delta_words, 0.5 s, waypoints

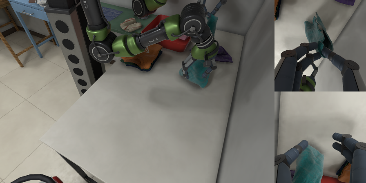R 241 456 488, 0 100 0, -100 0 5, 52, tips 0 -35 145, 12 34 146, -12 34 147. L 298 292 680, 17 98 -5, 98 -17 -9, 3, tips 0 12 145, 12 -13 147, -12 -3 146. Base. Camera 659, 0 76 65, 100 0 0

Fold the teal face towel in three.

R up 1 tipaway 0 open 1i500501500m500501500 L near 1 tipaway 0 close 3t500489496i500511496m500508496 B500500500
